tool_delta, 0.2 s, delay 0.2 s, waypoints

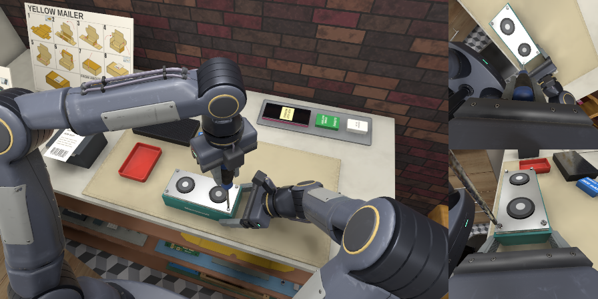R -13 716 372, -77 58 26, 32 0 95, 90. L -17 514 337, 0 100 0, 88 0 47, 29. Base. Camera 1542, -3 79 61, 100 4 0

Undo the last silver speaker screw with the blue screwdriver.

R500499502501501500490 L500500499500500603472 B500500500
